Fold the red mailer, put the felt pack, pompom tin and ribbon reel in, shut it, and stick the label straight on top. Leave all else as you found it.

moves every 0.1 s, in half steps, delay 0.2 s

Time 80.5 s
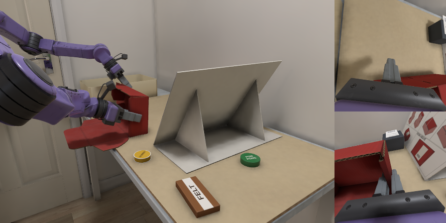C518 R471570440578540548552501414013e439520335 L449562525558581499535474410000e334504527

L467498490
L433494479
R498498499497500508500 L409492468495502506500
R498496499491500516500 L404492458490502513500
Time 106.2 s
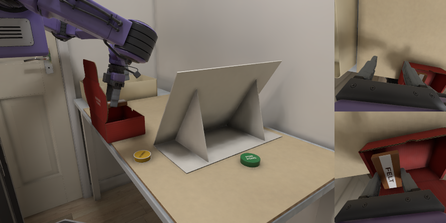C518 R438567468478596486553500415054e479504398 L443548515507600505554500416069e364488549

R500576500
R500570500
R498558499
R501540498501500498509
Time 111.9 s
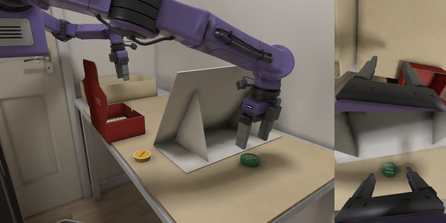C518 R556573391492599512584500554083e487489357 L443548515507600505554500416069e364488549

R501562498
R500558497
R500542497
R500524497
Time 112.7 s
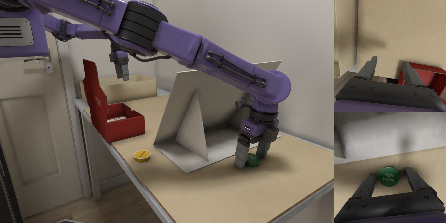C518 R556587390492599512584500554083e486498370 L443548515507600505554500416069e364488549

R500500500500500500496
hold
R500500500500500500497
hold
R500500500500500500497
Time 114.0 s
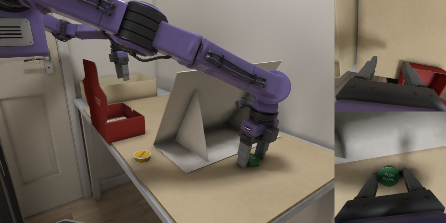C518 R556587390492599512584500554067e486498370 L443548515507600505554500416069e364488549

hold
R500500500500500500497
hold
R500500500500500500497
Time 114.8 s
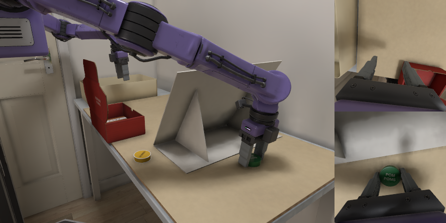C518 R557587390492599512584500554053e486498371 L443548515507600505554500416069e364488549

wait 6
R500464493
R500428480
R501392453
R497374430e489432376
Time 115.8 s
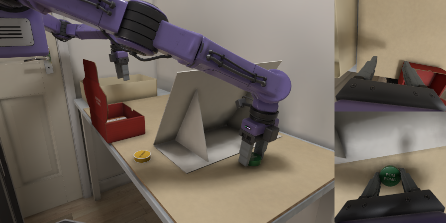C518 R557585390492599512584500554053e486497370 L443548516507600505554500416069e364488549

R497364415
R497358415
R496352422
R492348431
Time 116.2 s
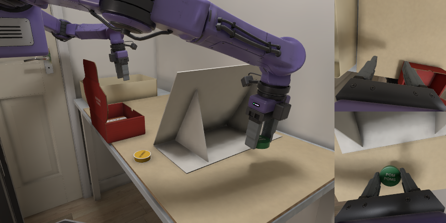C518 R557566379493599512584500554053e485487351 L443548515507600505554500416069e364488549

R487344448
R478340466
R465342493
R450350523
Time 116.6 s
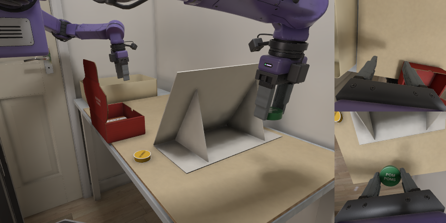C518 R556542369493599512584500554053e481476338 L443548515507600505554500416069e364488549

R435370556
R421390581
R407420603e489494482
R400446615
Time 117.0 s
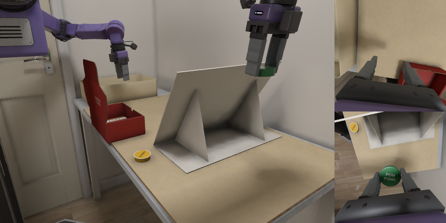C518 R548519373493599512584500554053e477469331 L443548515507600505554501416069e364488549

R391472621
R390490622
R385508622
R382522619
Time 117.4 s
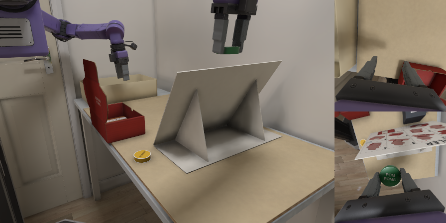C518 R532511390493599511584500554053e475468328 L443548515507600505554501416069e364488549

R380534615
R380542612
R380550609502500501500
R379558604e527524543
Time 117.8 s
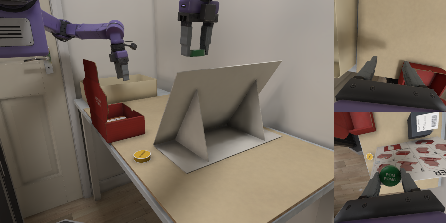C518 R512515411493599511584500554053e477469331 L443548515507600505554501416069e364488549

R378564601e532530554
R378568595e533534560
R377572593e532540567
R378576588
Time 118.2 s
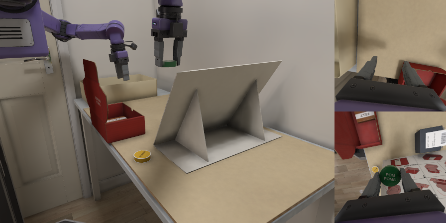C518 R496523425493599511585500553053e480472336 L443548515507600505554501416069e364489549

R378582585
R378586581
R379590577
R380596572
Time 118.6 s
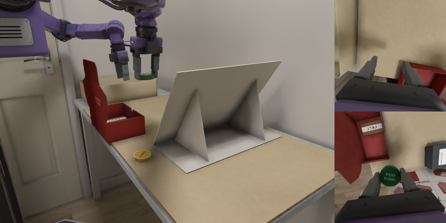C518 R477535439493599511585500553053e486478348 L443548515507600505554500416069e364488549

R385602569e502570600
R392606564e491578598
R414602550
R439592537
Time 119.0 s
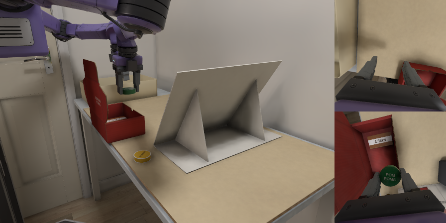C518 R459551451492599511585500553053e488487363 L443548515507600505554501416069e364488549

R467564520
hold
hold
hold
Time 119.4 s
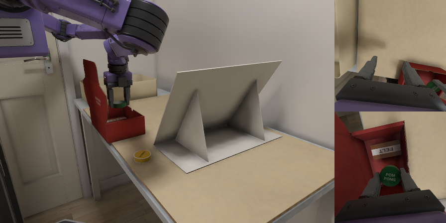C518 R449564456492599511585500553053e486497374 L443548516507600505554500416069e364488549

hold
hold
R500524500
R500548500
R500568500
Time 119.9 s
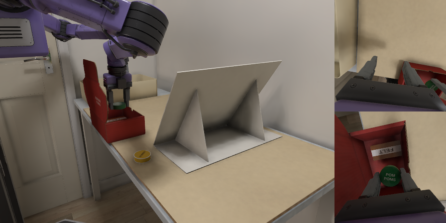C518 R449565457492599512585500553053e486498374 L443548515507600505554500416069e364488549

R500574500
R500576500
R500572500e482536501
R498564499
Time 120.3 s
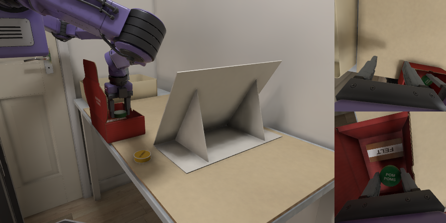C518 R449575457492599511585500553053e484501374 L443548515507600505554500416069e364489549

R498550499500500500509
R500532500
hold
hold
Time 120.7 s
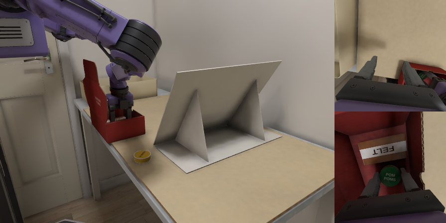C518 R449585457492599511585501553062e481507375 L443548515507600505554500416069e364489549

hold
hold
R500460500
R501420498500498500504
R513380490500488497500
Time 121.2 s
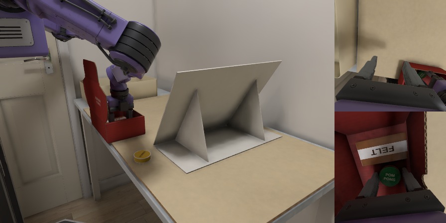C518 R449586457492599511585501553062e481507375 L443548515507600505554500416069e364489549

R528368473496476495504e534426475
R555380447493464492500
R583402420492458491505
R601426396492454491500
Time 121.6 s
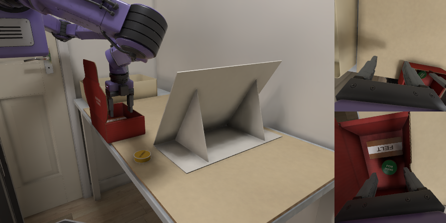C518 R451569455493599511581499559070e485499373 L443548516507600505554500416069e364489549

R606444377492452491505
R597462362492452494500e475436361
R583478350492452494500
R564500343494454495500
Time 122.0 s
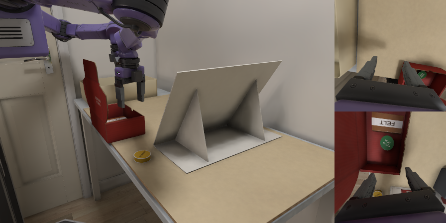C518 R466557439496600505563498577080e488485359 L443548515507600505554500416069e364489549

R547520338494454495500
R531550343495456496500
R520572357495456496500
R511588396497464498500
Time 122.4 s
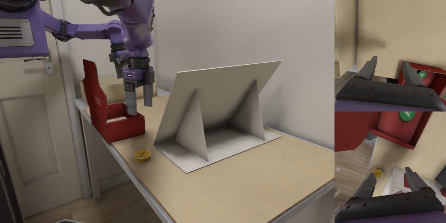C518 R477557414498600502542499591080e480478336 L443548515507600505554500416069e364489549

R504588435497474498500
R502566471
R500536490498492499500
R500514497
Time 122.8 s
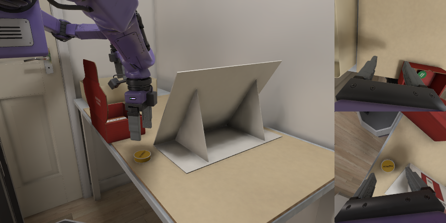C518 R478570398499600500524500597080e470477324 L443547515507600505554500416069e364489549

hold
hold
hold
R501518498
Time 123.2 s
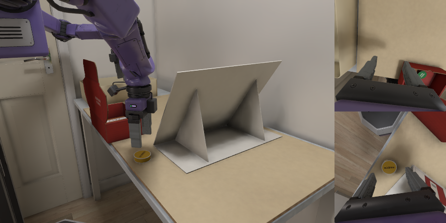C518 R478573398500600500522500598080e471478324 L443548515507600505554500416069e364489549

R501538498
R501554498
R501560498
R501560498e511526518
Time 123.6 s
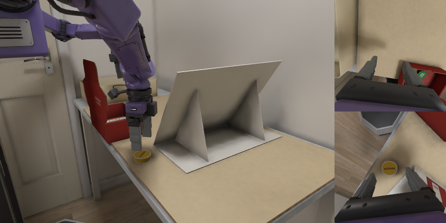C518 R478576397500600500522500598080e471478325 L443548515507600505554500416069e364489549

R500558497
R500542497
hold
hold
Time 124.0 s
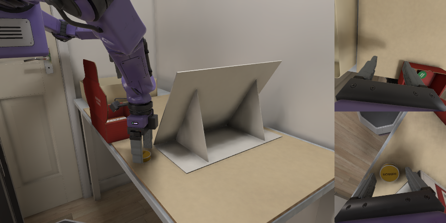C518 R479586397499600500522500598080e473482328 L443548515507600505554500416069e364489549

hold
hold
R500500500500500500497
R501500498500500500496
R501500498500500500497
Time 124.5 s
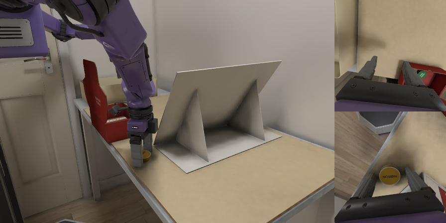C518 R478587397500600500522500598080e474483329 L443548515507600505554500416069e364489549

hold
R500500500500500500497
hold
R500500500500500500497
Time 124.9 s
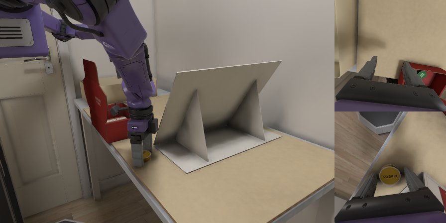C518 R479587397500600500522500598074e474483329 L443548515507600505554500416069e364489549

hold
R500500500500500500497
hold
R500500500500500500497
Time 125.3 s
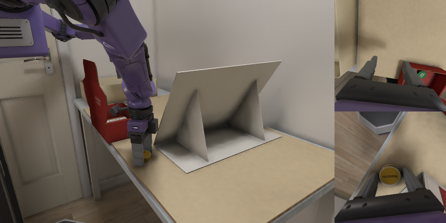C518 R479588397500600500522500598068e474483329 L443548515507600505554500416069e364489549

hold
R500500500500500500497
hold
R500500500500500500497
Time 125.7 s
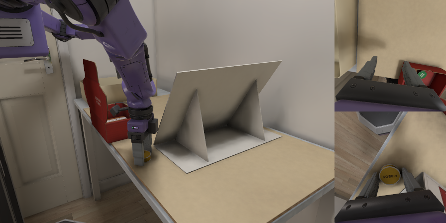C518 R479588397500600500522500598062e474483329 L443548515507600505554500416069e364489549

hold
R499500502500500500497
hold
R500498500500500500497
